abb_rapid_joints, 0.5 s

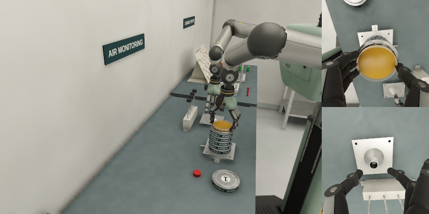R joints 105 63 -126 128 -68 -8 83, 381 -305 104, 0 1 -100, 36 93 1, 54, tips 0 -37 145, 23 101 130, 0 34 147, -23 103 129. L joints 105 10 -111 113 -67 8 -21, 408 -1 161, -2 0 -100, 84 -54 -1, 84, tips 0 55 145, 23 -42 147, 0 -47 147, -23 -42 147. Torso joints 779. Base. Camera 721 896 681, -2 -90 -43, -100 3 -1
T_ROB_R: MoveAbsJ [105.3,62.7,-125.9,128.3,-67.7,-7.7,82.9], vmax, fine, tool0;
T_ROB_R: g_MoveTo 53.9;
T_ROB_R: Set_thumb [0.0,-37.1,144.8];
T_ROB_R: Set_index [23.0,101.3,130.4];
T_ROB_R: Set_middle [0.0,34.4,146.8];
T_ROB_R: Set_ring [-23.0,102.7,129.2];
T_ROB_L: MoveAbsJ [105.4,9.9,-110.9,113.1,-67.1,7.7,-20.9], vmax, fine, tool0;
T_ROB_L: g_MoveTo 84.5;
T_ROB_L: Set_thumb [0.0,54.7,145.0];
T_ROB_L: Set_index [23.0,-42.4,147.1];
T_ROB_L: Set_middle [0.0,-47.4,146.8];
T_ROB_L: Set_ring [-23.0,-42.3,146.8];
Set_torso [779.4];
Set_base [0.0,0.0,0.0];

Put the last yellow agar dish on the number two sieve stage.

T_ROB_R: g_MoveTo 53.5;
T_ROB_R: Set_thumb [0.0,-36.8,145.0];
T_ROB_R: Set_index [23.0,103.3,129.1];
T_ROB_R: Set_middle [0.0,34.8,146.9];
T_ROB_R: Set_ring [-23.0,102.4,129.4];
T_ROB_L: MoveAbsJ [104.8,9.8,-111.4,112.6,-66.9,7.2,-21.3], vmax, fine, tool0;
T_ROB_L: g_MoveTo 78.8;
T_ROB_L: Set_thumb [0.0,54.8,145.9];
T_ROB_L: Set_index [23.0,-42.3,148.1];
T_ROB_L: Set_middle [0.0,-47.4,147.7];
T_ROB_L: Set_ring [-23.0,-42.3,147.8];
